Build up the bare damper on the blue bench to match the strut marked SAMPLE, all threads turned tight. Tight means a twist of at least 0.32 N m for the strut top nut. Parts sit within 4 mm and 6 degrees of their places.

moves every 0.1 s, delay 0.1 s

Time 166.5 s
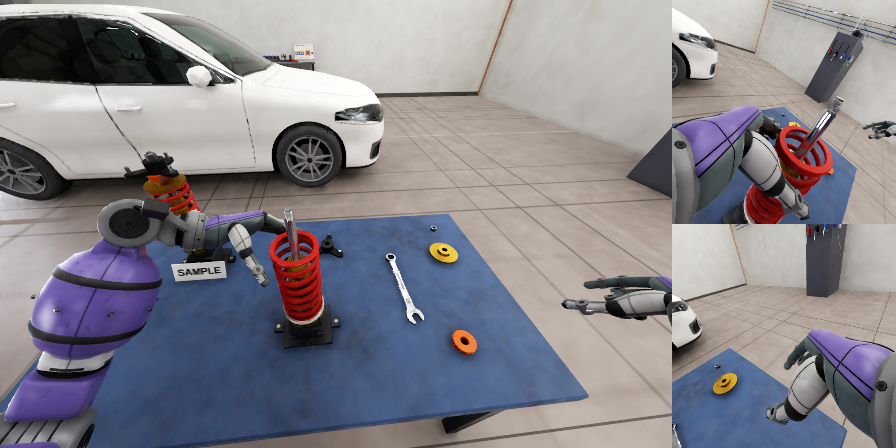C540 R606584306469577556587500549039t515510624i515584625m506543574r490540566e624525200 L475574321575555464458499409096t515513623i521396625m504394626r488393622e410591257

R493525544 L469491512500495501500i500498499e490493502
R493525545500498500500 L469494507500490503500e489495493
R493524545 L472499503500486504500e489498483
R493524543500498499500 L476502501501484504500i500497499
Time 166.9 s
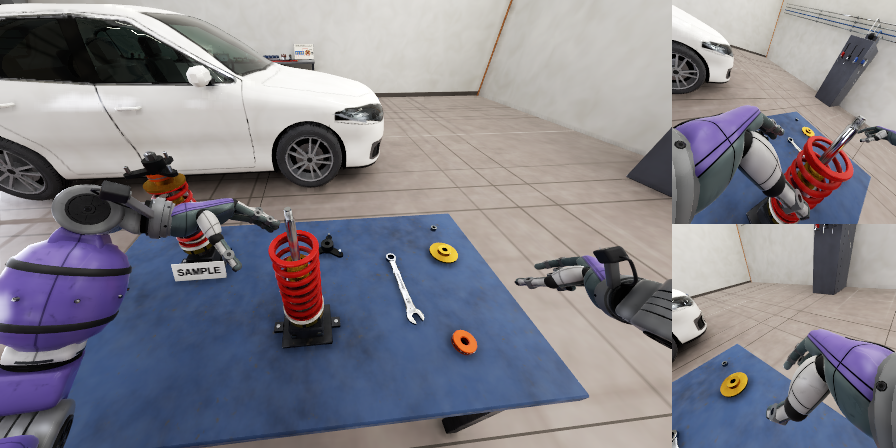C540 R603595325467577555586501551039t515510624i515584625m506543574r490540566e624546216 L462571324578558475470498405096t515512623i521398625m504394626r488393622e406589254

R493525544500498499500 L477503500501482505500
R494524545e484528539 L477503500500482505500
R493525545500498499500 L477503501500482505500
R493524544 L478503501500483504500
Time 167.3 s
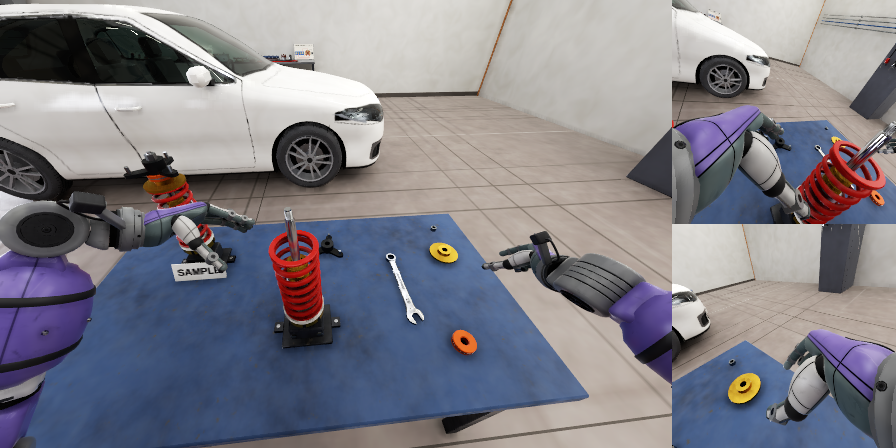C540 R600606344466578553584501554039t515510624i515584625m506543574r490540566e617559234 L452573326577563497497498400096t515513623i521395625m504394626r488393622e403589245

R494525543501498500500 L478503500499483504500
R494524542 L478503500499482505500
R495521539500499499500 L479503500499482505500
R496516530500499499500 L479504500499483505500
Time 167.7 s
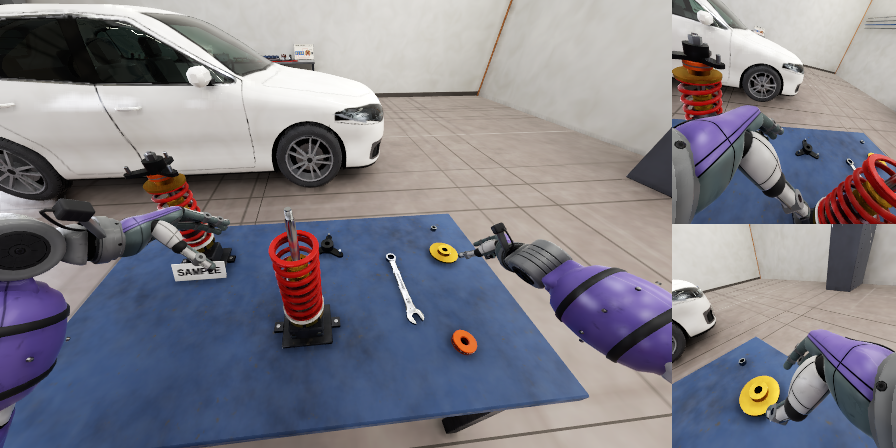C540 R597616362464578552583501557039t515510624i515584625m506543574r490540566e605567250 L442574327571568516524498403096t515513623i521395624m504394626r488393622e403590239

R498511521 L479504501499483505500
R500505510 L479503501499483504500
R500501503 L479503501499482504500
L480503500498483504500
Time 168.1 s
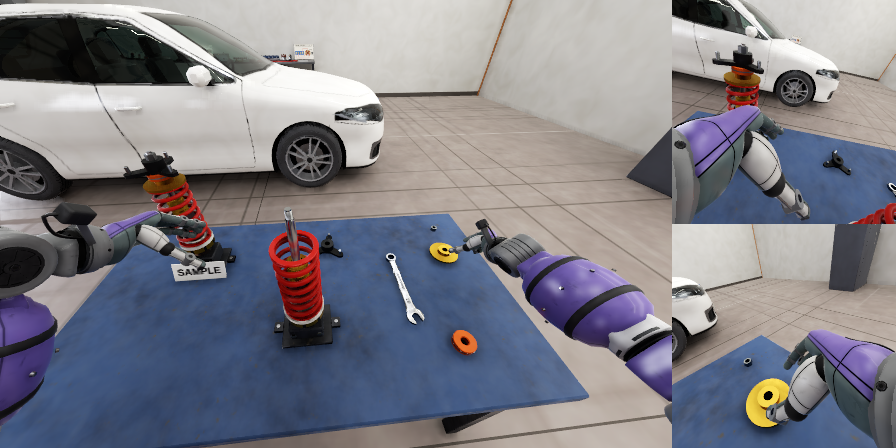C540 R596619368464578552582500557039t515510624i515584625m506543574r490540566e601568255 L433576328560573532549498413096t515512623i521395624m504394626r488393622e403591235

L482502500498484504500
L485502501499487504500
L490502501499492503500
L495501501499496501500
